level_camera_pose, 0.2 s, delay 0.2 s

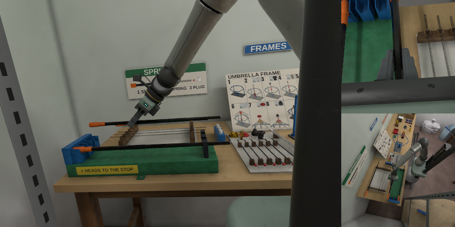R -160 167 635, -70 71 7, 9 -1 100, 12. Camera 289, -2 22 98, 100 9 0
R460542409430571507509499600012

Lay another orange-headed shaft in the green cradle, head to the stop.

R460544390430571507509499600000
